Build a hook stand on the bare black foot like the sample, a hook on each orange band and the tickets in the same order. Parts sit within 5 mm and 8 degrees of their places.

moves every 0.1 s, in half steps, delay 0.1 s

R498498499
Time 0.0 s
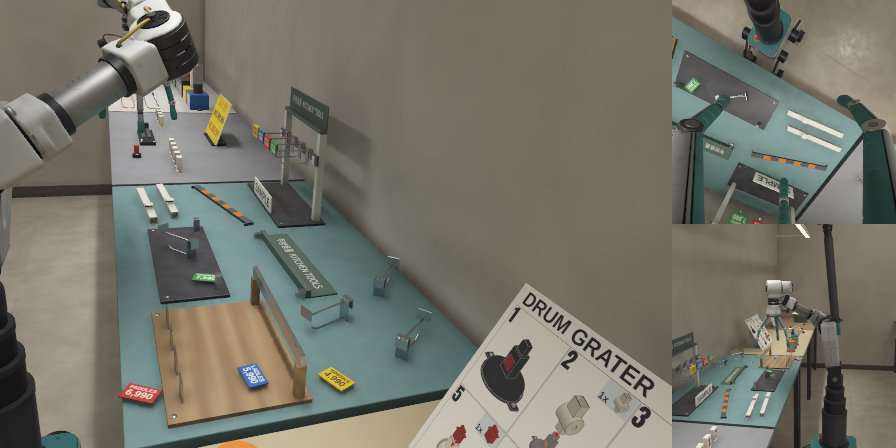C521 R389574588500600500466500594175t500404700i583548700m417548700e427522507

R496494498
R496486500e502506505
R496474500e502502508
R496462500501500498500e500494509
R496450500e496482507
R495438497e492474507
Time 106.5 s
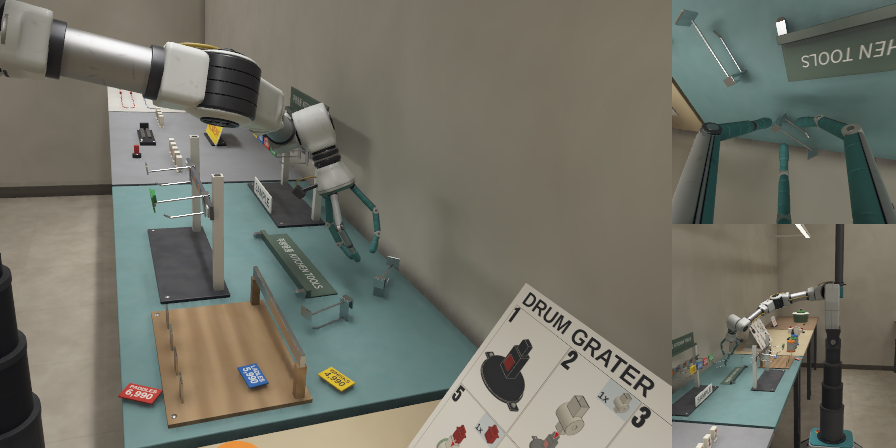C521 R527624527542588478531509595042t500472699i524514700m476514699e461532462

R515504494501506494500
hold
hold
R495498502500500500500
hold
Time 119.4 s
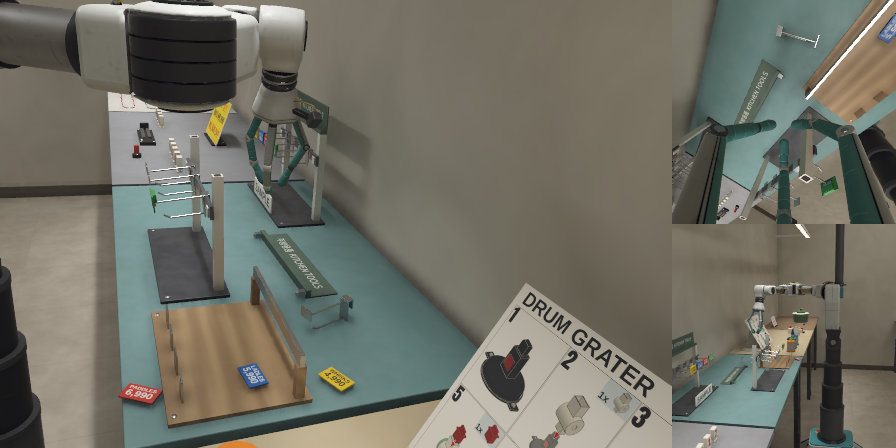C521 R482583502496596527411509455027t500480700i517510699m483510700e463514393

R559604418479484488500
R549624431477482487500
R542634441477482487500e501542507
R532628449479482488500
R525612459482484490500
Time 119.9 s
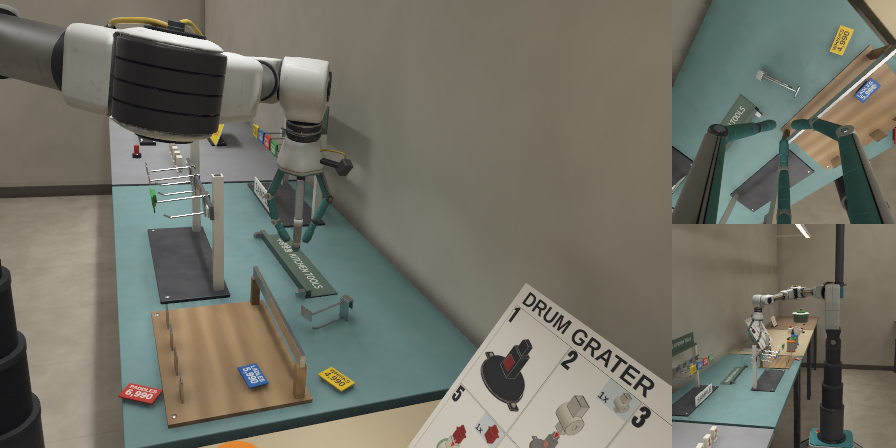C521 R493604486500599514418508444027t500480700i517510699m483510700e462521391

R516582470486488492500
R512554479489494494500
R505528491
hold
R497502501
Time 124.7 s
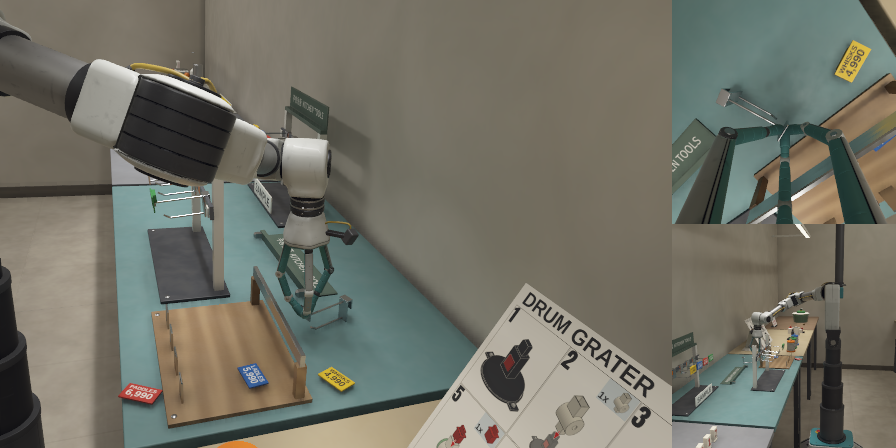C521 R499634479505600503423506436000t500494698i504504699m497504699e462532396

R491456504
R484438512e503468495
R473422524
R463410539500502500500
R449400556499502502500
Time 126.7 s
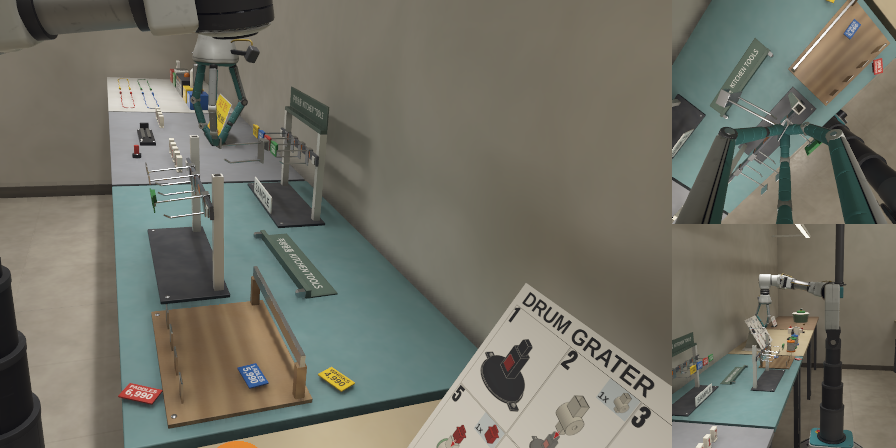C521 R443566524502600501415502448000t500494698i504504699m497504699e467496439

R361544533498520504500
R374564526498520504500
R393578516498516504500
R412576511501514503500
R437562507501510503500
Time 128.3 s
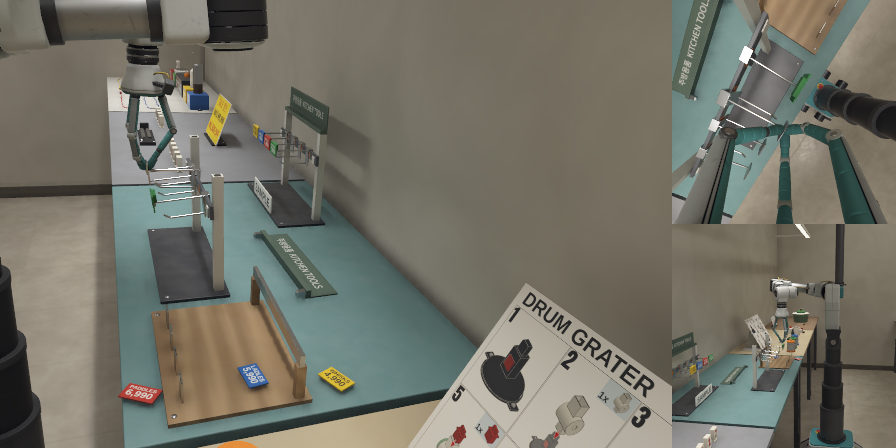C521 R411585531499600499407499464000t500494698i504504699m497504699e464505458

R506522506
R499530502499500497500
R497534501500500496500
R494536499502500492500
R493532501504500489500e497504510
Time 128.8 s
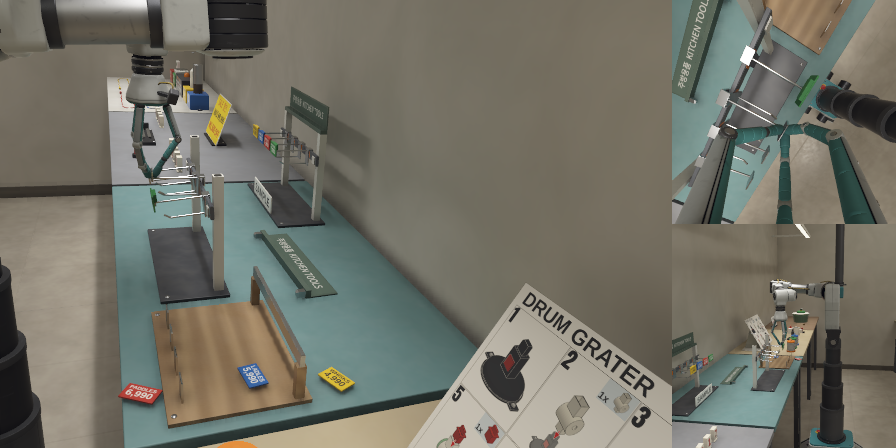C521 R413590532500600499406500465000t500494698i504504699m497504699e464507458

R489528499504500489500
R491520500506500489500
R493512501
hold
hold
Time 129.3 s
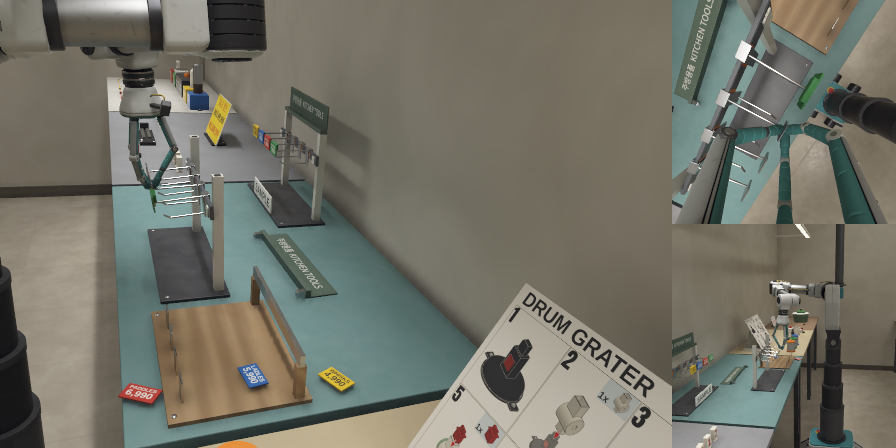C521 R412596532507600502407507465000t500494698i504503699m497503699e464508460

hold
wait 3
R497500501498500499500
hold
hold
hold
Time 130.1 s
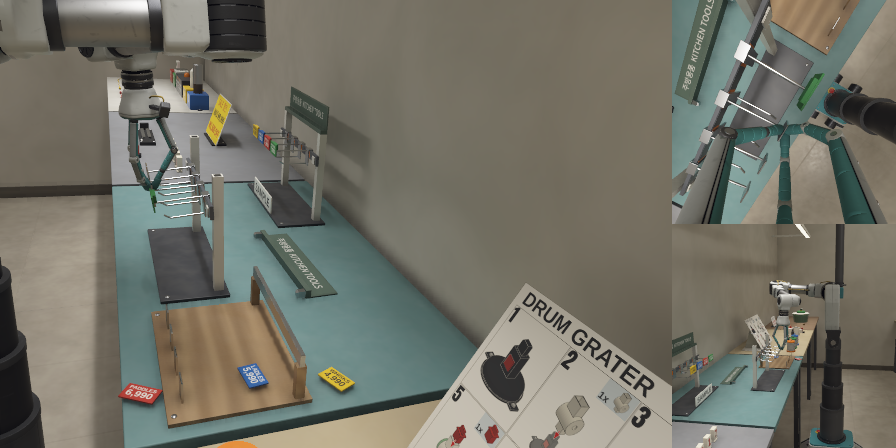C521 R412596532507600502407508465000t500494698i504503699m497503699e464508461

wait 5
Rt500519492i477486488m524485487
Rt500504499i494497498m506496498
Rt500499500i501500500m499500500
Rt500499500i501500500m499500500
Rt500499499i501500499m499501499
Rt500499499i501501499m498501499
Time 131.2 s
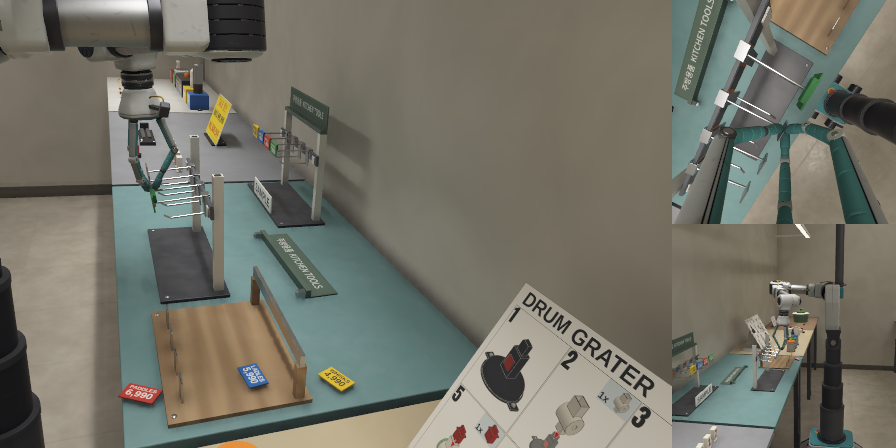C521 R412596532507600502407508465003t500491699i506505699m495505699e464508461

Rt500493500i506503500m492504500
Rt500491501i509504501m489504501
Rt500494501m492503501
Ri503501500m497501500
R497494501t500497500i504502500m497501500
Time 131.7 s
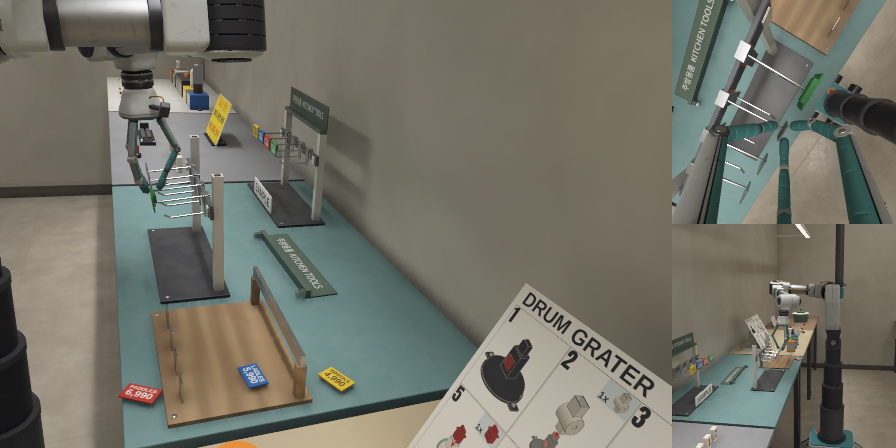C521 R412596532507600502407508465022t500482699i515509700m485509700e464508460

R496482500t500494500i505503500m495502500
R496464503
R504444509
R520434518i501500500
R547440530501504503500
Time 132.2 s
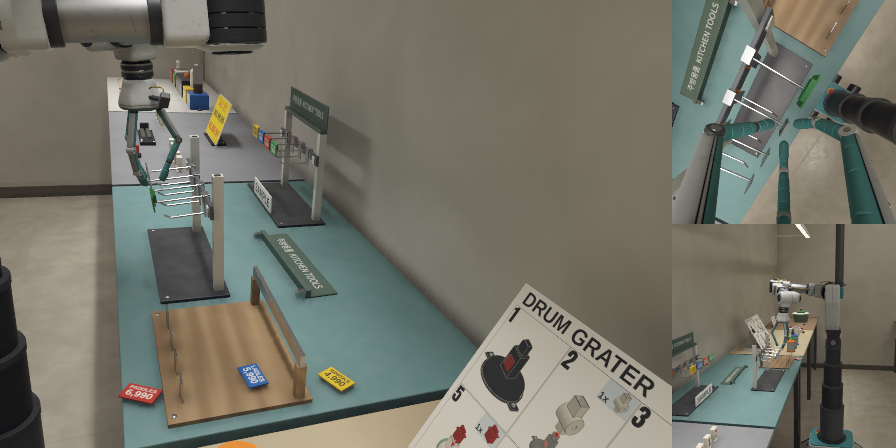C521 R413590533507600502407508465034t500477699i520512700m480511700e464506460

R577456538503510504500
R609472542505516507500
R634482542507524508500
R651494537508528511500
R658504532509532512500e514524453
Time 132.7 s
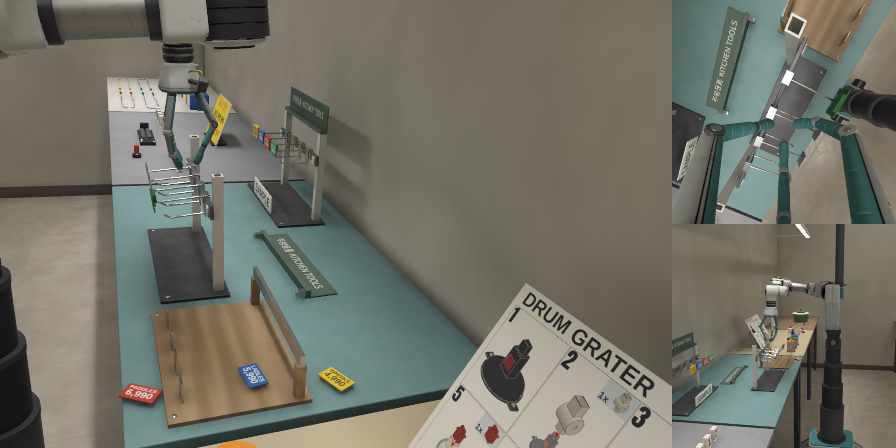C521 R435583541502600505403504476034t500477699i520512700m480511700e466504452

R656518528508528511500e511530463
R646534525507522508500e507530479
R626560524502510505500
R606584524499498502500
R582614525496484498500
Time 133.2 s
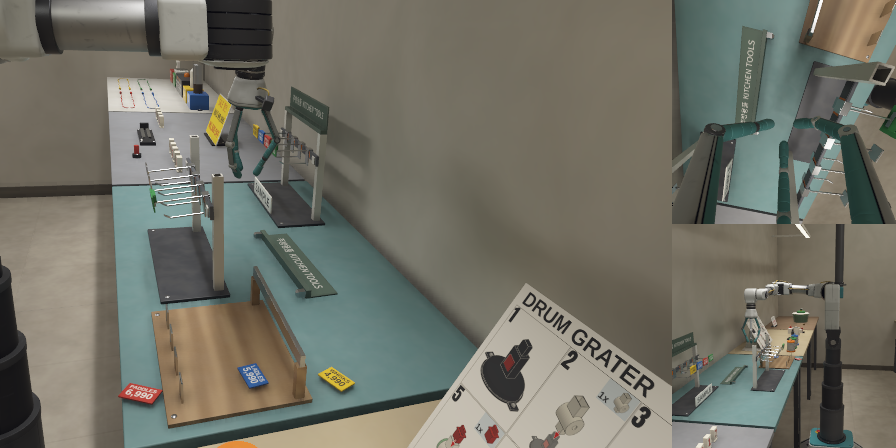C521 R462589546496600508401497490034t500477699i520512700m480511700e467509448

R566634525495474493500
R557646525493466492500e480576553
R551644523493466492500e475570557
R546630521492468493500
R537610516495474493500
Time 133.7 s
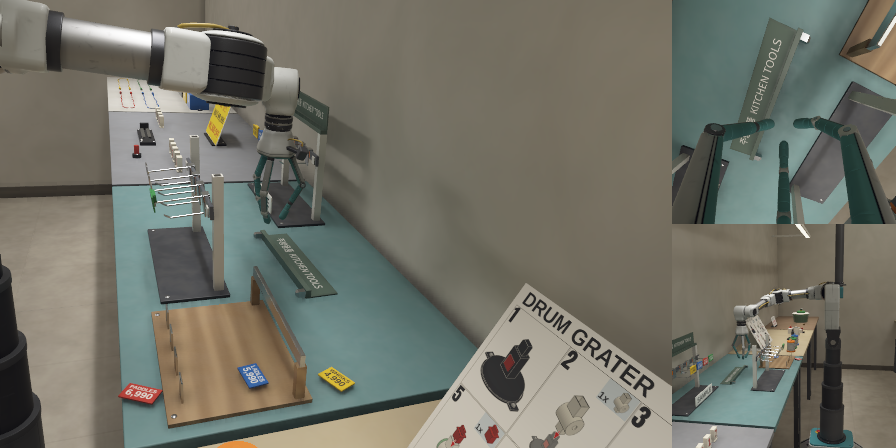C521 R476617550498600503404499471034t500477699i520512700m480511700e464524458

R526578512496480495500
R514550508497488496500
R507524504499494497500
hold
hold
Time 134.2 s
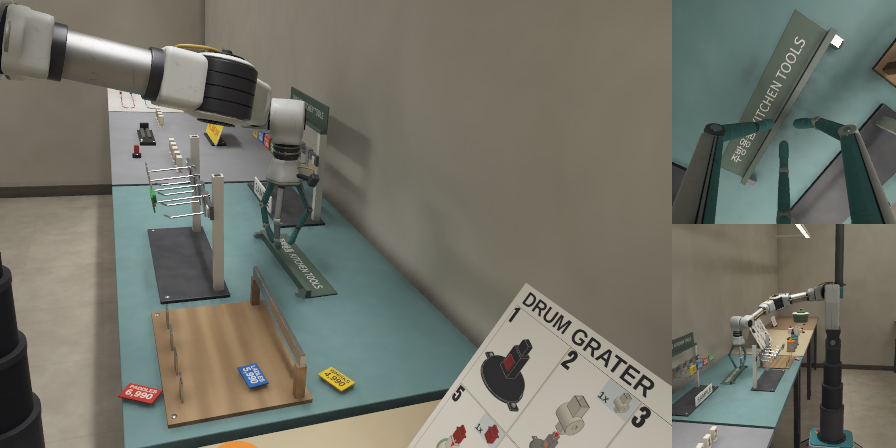C521 R481631552500600500408500460034t500477699i520512700m480511700e460533466

hold
hold
R499506502
R499516502
R499530502501498498500
R499540502
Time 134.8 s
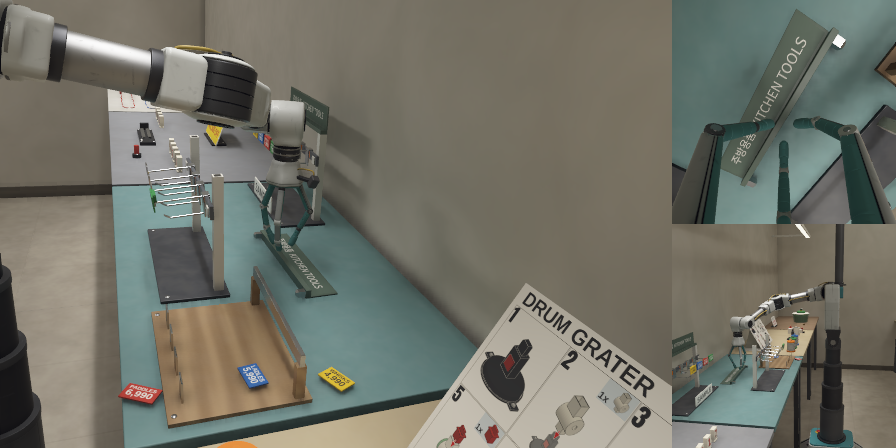C521 R481632552500600500408500460034t500477699i520512700m480511700e460533466

R498544499
R497540501501500498500
R497532501
R497522501
hold
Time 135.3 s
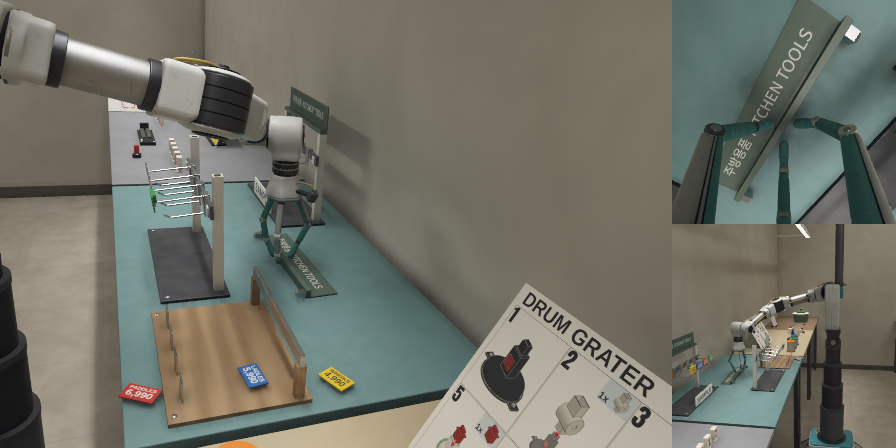C521 R482641552501600501409501459034t500477699i520512700m480511700e458538467

R497504501
hold
Rt500502500i497498500m503499500
Rt500504500i495497500m505497500
Rt500504500
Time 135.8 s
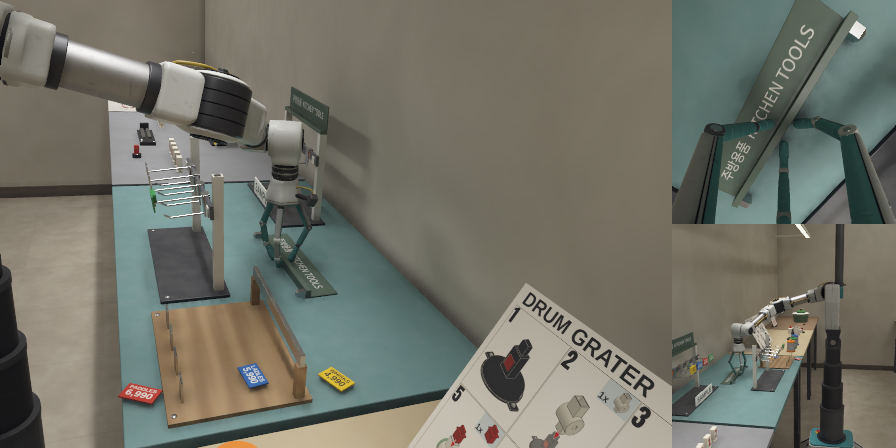C521 R482642552501600501409501459033t500477699i520511700m480511700e457539467

Rt500504500i495497500m505497500
Rt500504500i495497500m505497500
Rt500504500i495497500m505497500
Rt500504500i495497500m505497500
Rt500504499i494497498m506497498
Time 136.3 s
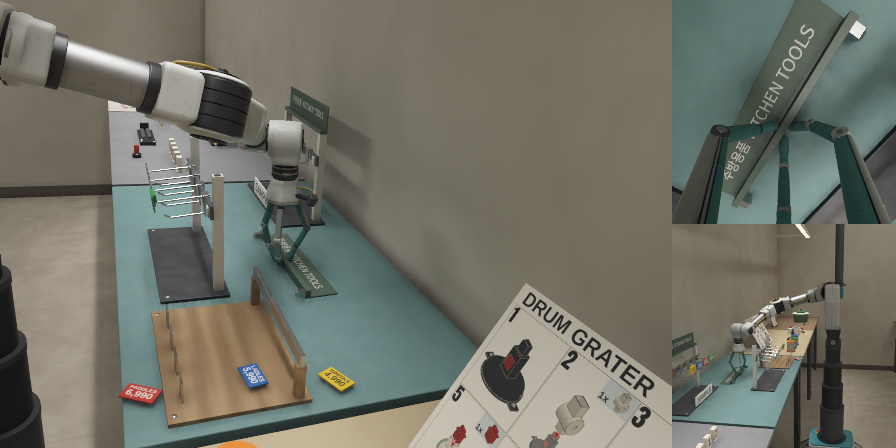C521 R482642552501600501409501459016t500483699i512507700m488507700e457539467

Rt500515494i481489491m519489491
Rt500526489i470481483m530481483
Rt500530487i471479483m529479483
Rt500530487m528479483
Ri473478483m527478483
Rt500528488
Ri474477484
Rm526477484
hold
Rt500529488i475476484m525476484
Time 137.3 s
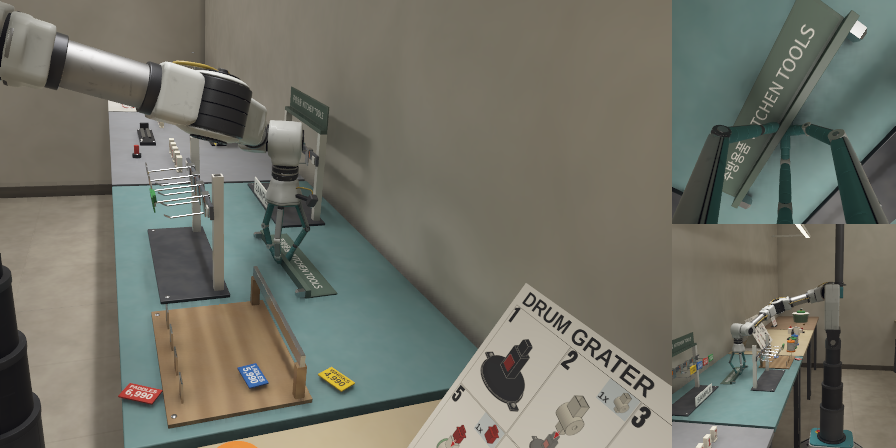C521 R482642552501600501409501459005t500486698i504505697m496505697e457540467

hold
R497494501
hold
Rt500530487i477476484m524476484
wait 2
R497486501
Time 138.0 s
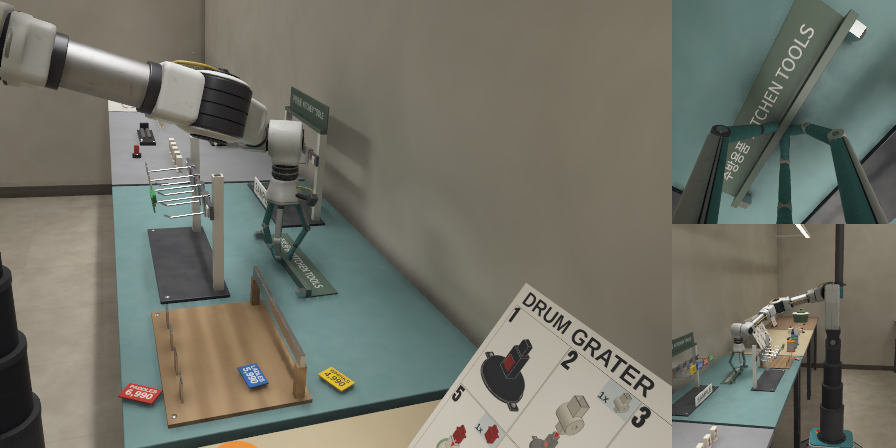C521 R482642552501600501409501459005t500485698i504504697m496504697e458539467

R497474501i478476485m523476485
R499452502501500494500e513468489
R502434505505500487500e520456481
R509420509511500472500t500530488i470481482m530481482
R513414514516502459500
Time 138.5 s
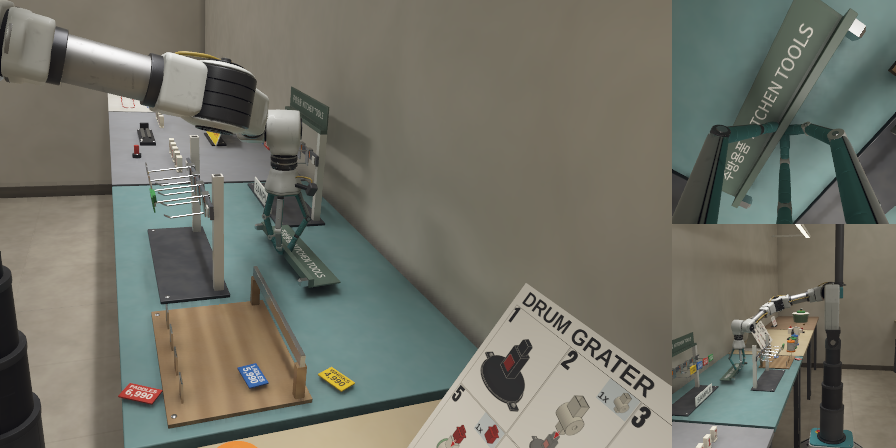C521 R483633553507600503409508460005t500485698i504504697m496504697e461533464

R517406519521502445500
R521400523525502434500
R524394527528502429500
R525394530532502426500
R527394531532502426500
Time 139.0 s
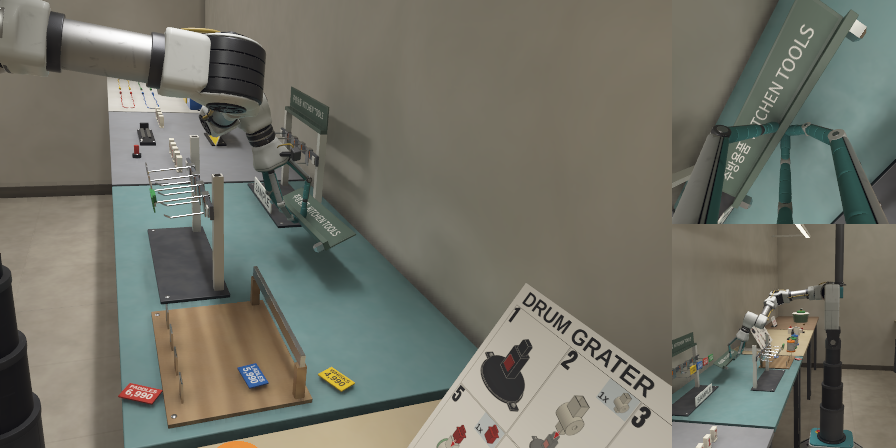C521 R491613558549585519422553466005t500486698i504505697m496505697e464524458

R529394530532500424500
R531396531531500423500
R533398532531500423500
R532398533532500424500e486512538
R534402534532500426500e483512543
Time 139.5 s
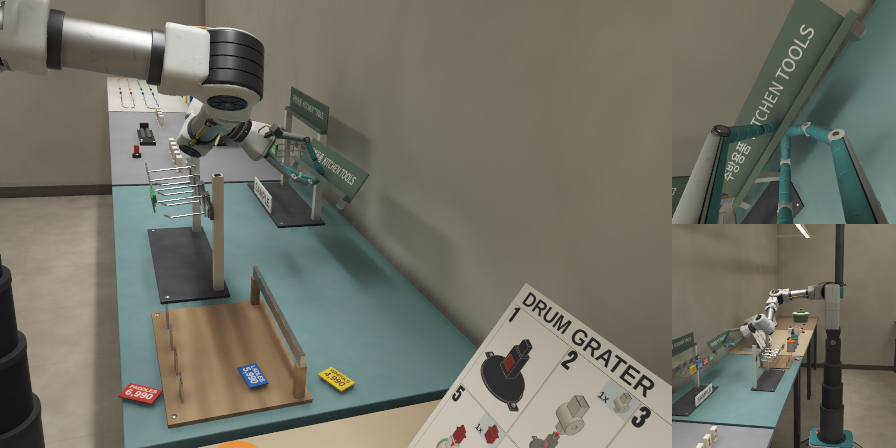C521 R500591565582548532456588481005t500486698i504505697m496505697e464524459

R531408531529500431500
R527420526524500440500e484530530
R519440520518500455500e487534520
R514460512513500468500e491536509
R505478507
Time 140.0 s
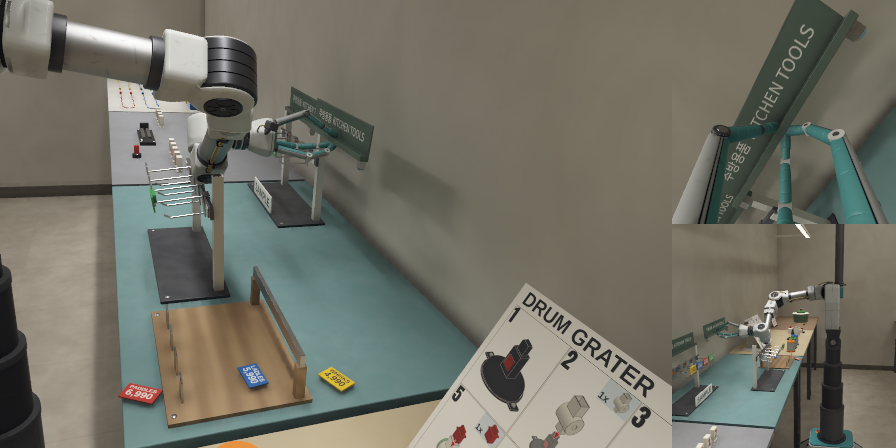C521 R507572570593504536497600498005t500486698i504505697m496505697e461528466

hold
hold
R497496501501500498500
hold
hold
hold
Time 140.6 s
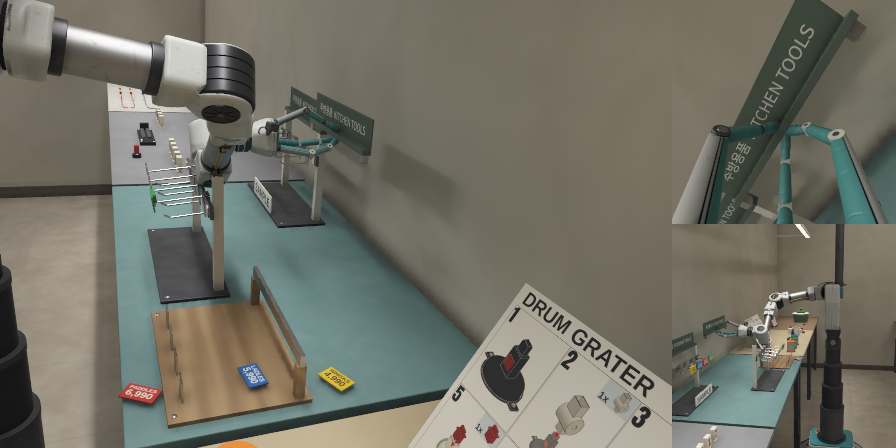C521 R508570571593497536503600501005t500486698i504505697m496505697e460531467

B497500500
B489500500
B476501500
B463501500
B452502499
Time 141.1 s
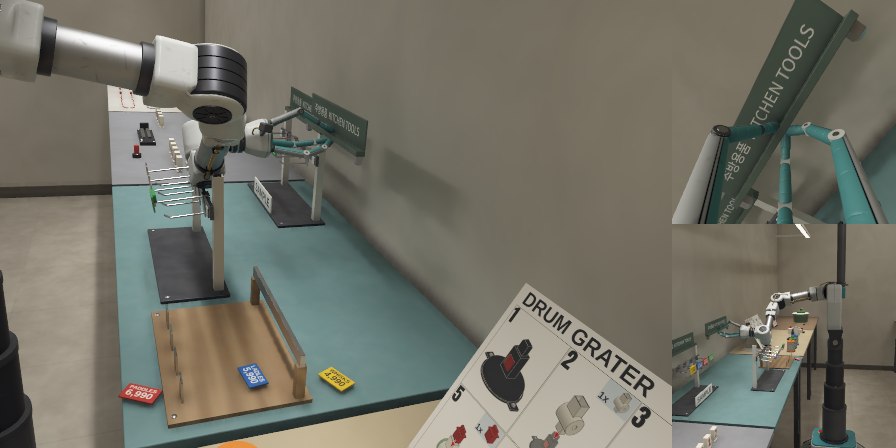C521 R502571569593498536502600501005t500486698i504505697m496505697e456531465

B443502499
B437503499
B433503500
B432503499
B433502499
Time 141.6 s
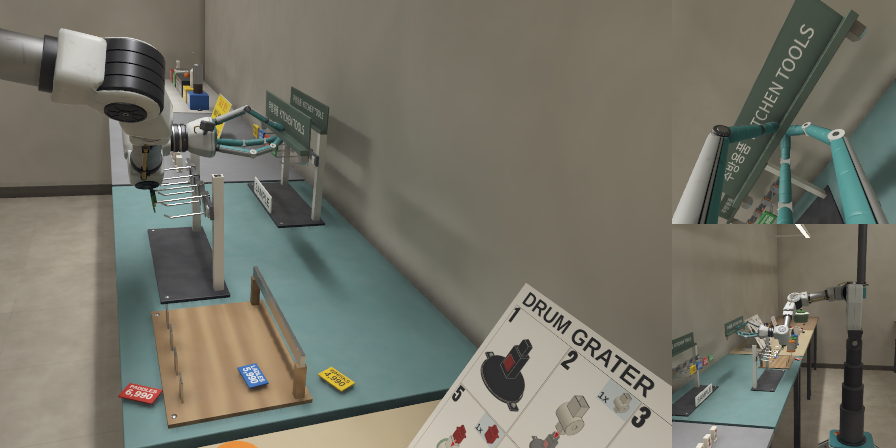C521 R470570557593497536503600501005t500486698i504505697m496505697e422531453

B437502499
B444502500
B453502500
B464501500
B476501499
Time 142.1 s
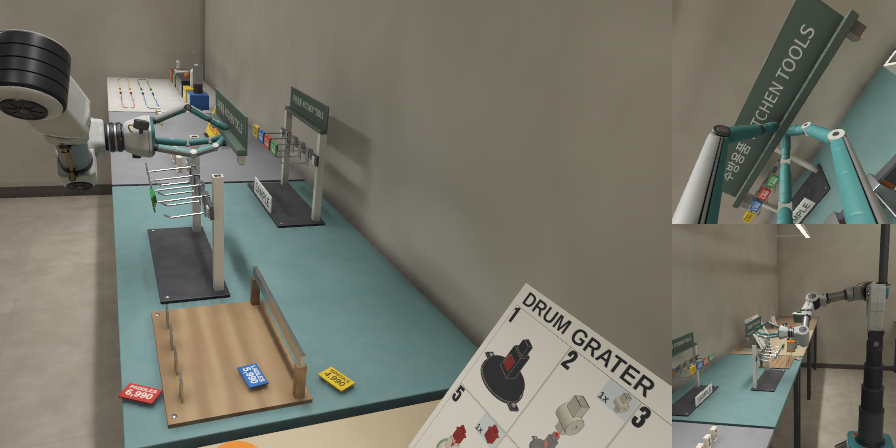C521 R446570548593497536503600501005t500486698i504505697m496505697e400531445

B489500499
hold
hold
hold
hold
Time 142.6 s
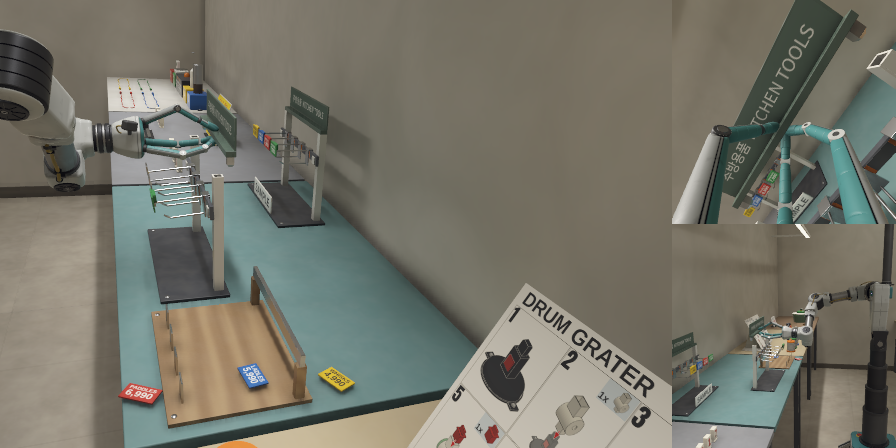C521 R443570547593498535502600501005t500486698i504505697m496505697e394531443

hold
hold
hold
hold
R488500505
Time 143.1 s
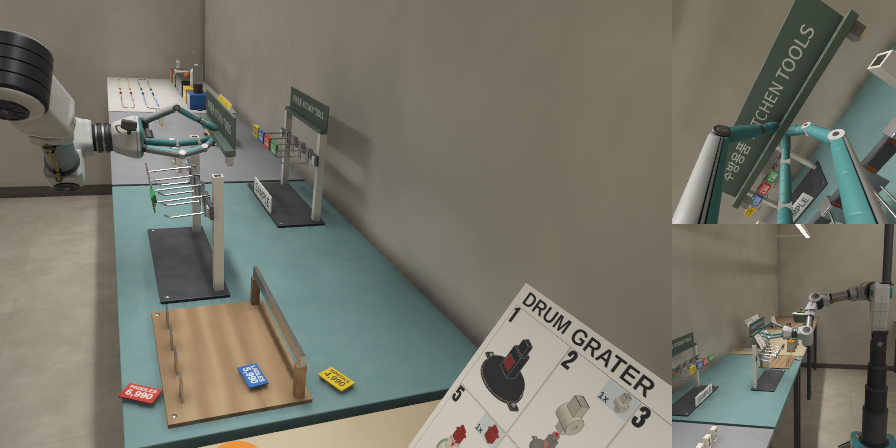C521 R442570547593497536503600501005t500486698i504505697m496505697e394531443

R480504507
R470508513
R466510516
R466510516
R470508513
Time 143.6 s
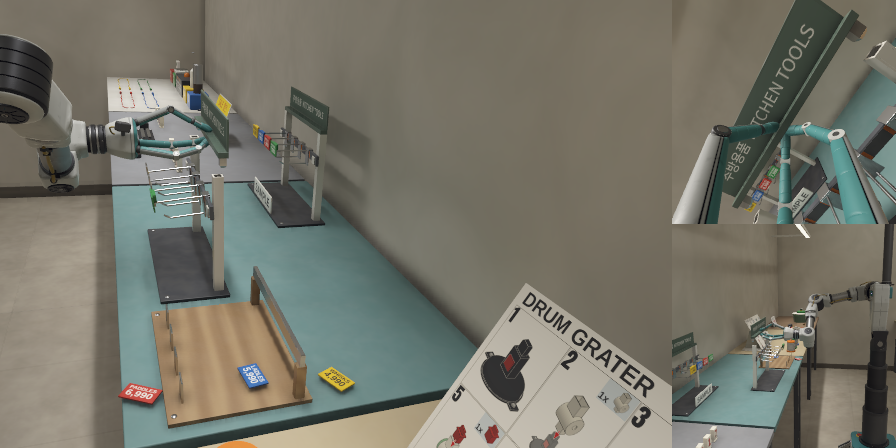C521 R438572548593497536502600501005t500486698i504505697m496505697e393532445

R479504509
hold
hold
R496498500
hold
hold
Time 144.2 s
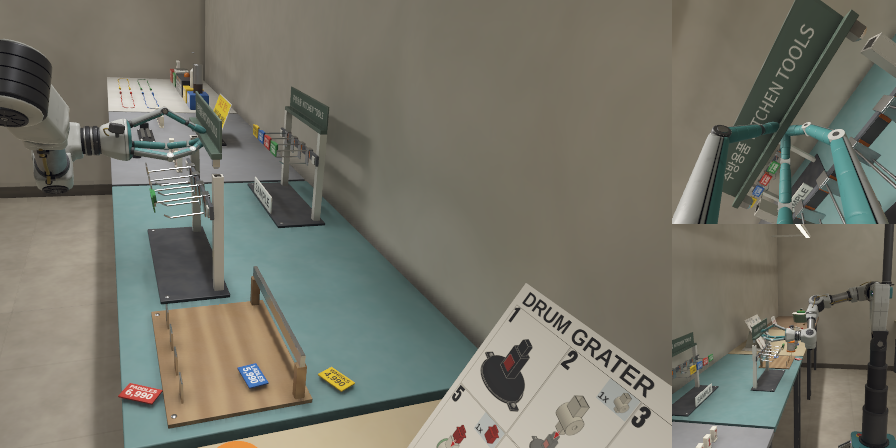C521 R435573550593497536503600501005t500486698i504505697m496505697e391534447

hold
R497502501500498500500
R499506502
R499510502
R500510500
R497514501
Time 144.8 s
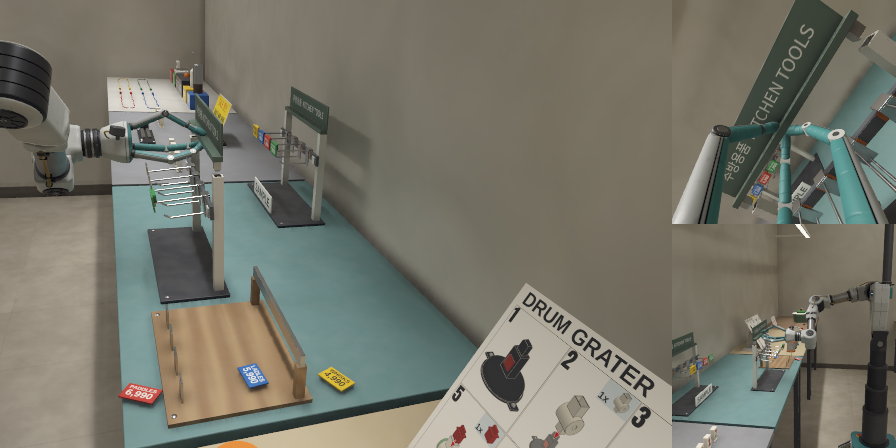C521 R435575550593498536502600501005t500486698i504505697m496505697e391535447

R497516501e496522495
R496516503e495528493
R497512501e496530491
R497506501e498520492
R497502501
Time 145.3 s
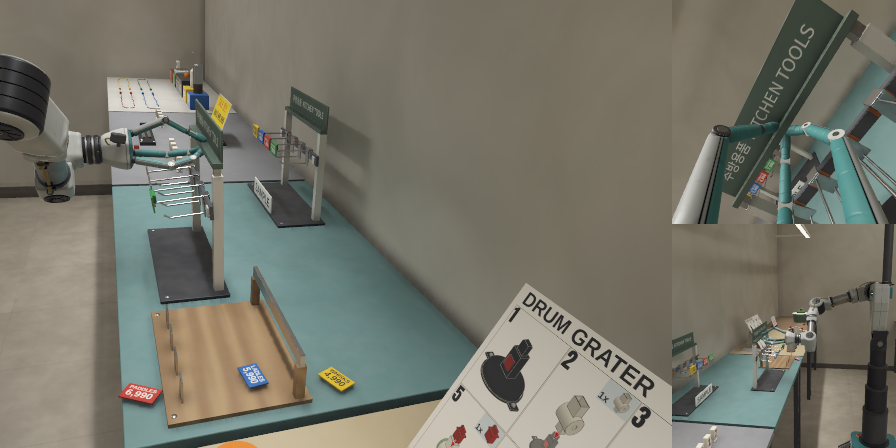C521 R435578550593498536502600501005t500486698i504505697m496505697e390539446

hold
hold
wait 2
R497502501
R497508501
R497514501
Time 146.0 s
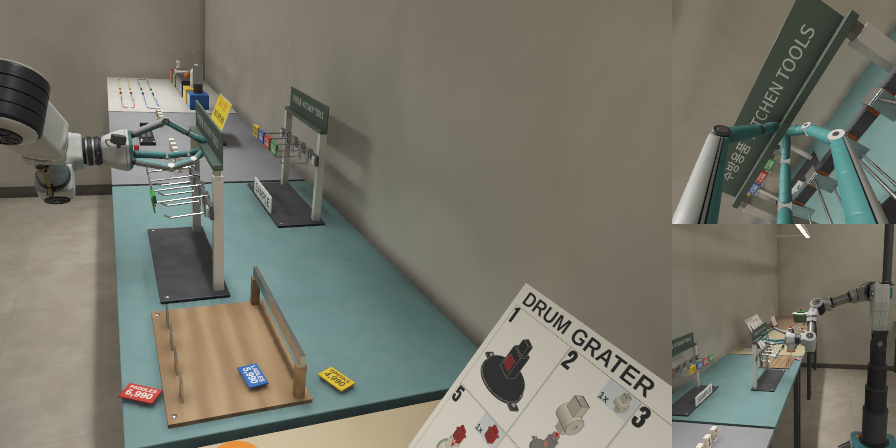C521 R435578550593498536502600501005t500486698i504505697m496505697e390540446

R497514501
R497510501
hold
hold
hold
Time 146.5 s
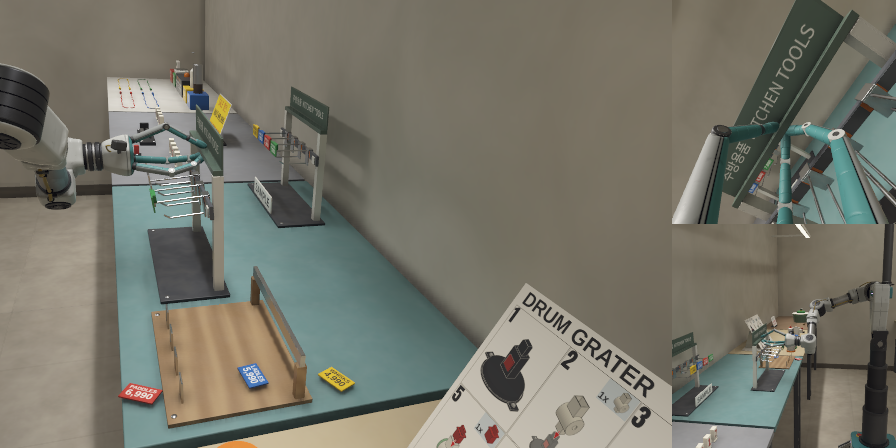C521 R436581550593497536502600501005t500486698i504505697m496505697e389542446

hold
hold
hold
R496500503
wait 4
R497498501
Rt500521492i478486488m522486488
Rt500506498i493496497m507496497
Rt500499500i501500500m499500500
Rt500499500i501500500m499500500
Rt500499500i501500500m499500500
Rt500498500i502501500m498501500
Rt500495500i507503500m493503500
Rt500494500i511504501m489504501
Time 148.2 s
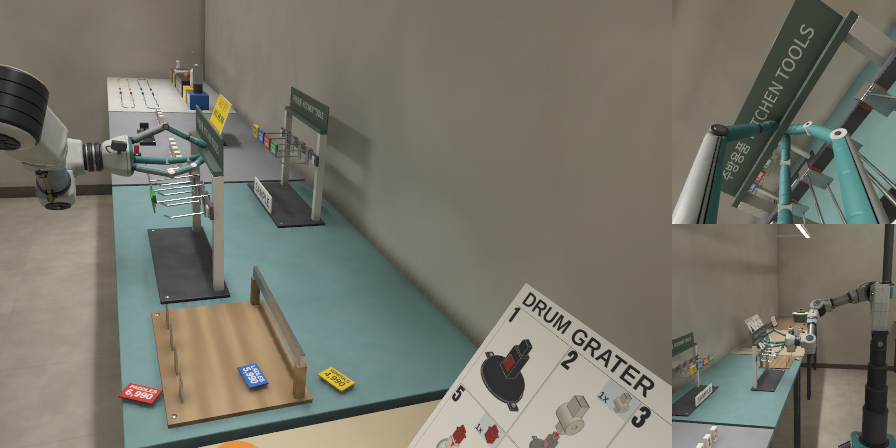C521 R435582550593498536502600501012t500482699i507507698m493507698e389542446

Rt500497500
Rt500500501
R494498499t500497501i506503501m494503501
R482500495t500491501i510505501m490505501
R467498486501500503500t500486500i514507501m486507501
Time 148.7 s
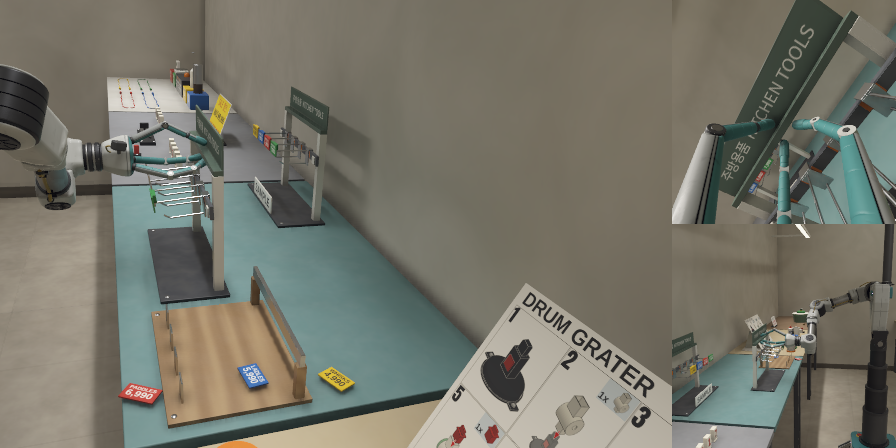C521 R435581550593497536502600501034t500476700i519512699m481512699e389542446

R452494471507500508500t500489500i511506500m489506500
R448484453515498515500
R461474430526498528500e533492427
R477460410537500541500e542488395
R488448389548504554500e545488365
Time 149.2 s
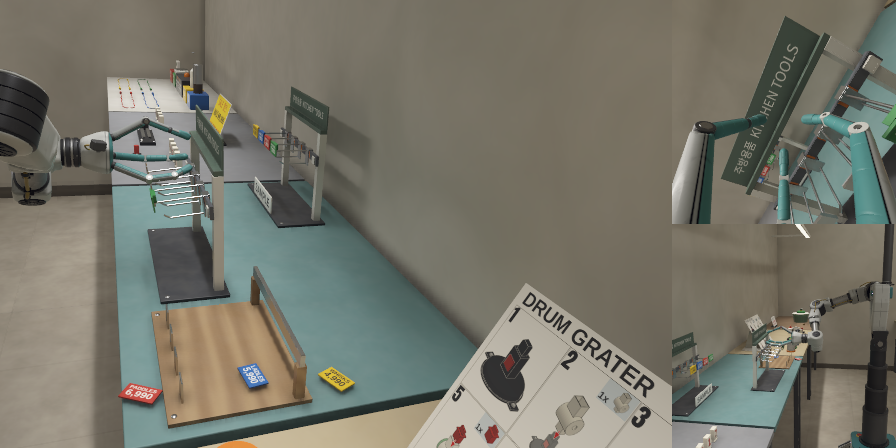C521 R427579539592506538488599512062t500463700i532519699m468519700e394542435

R494444374557508563500e538496340
R503452369561512568500e525502334
R514468375562516570500
R527494389561522572500
R538518402558528573500
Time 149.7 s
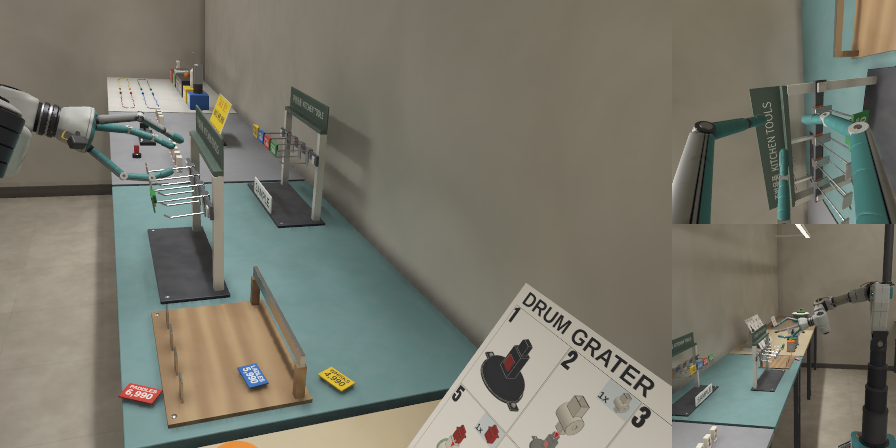C521 R428573516587531538452574548062t500463700i532519699m468519700e399542409

R550538413554532573500
R557550417550536571500e475518388
R562556420547540572500
R562560420546544571500
R564560421541550571500
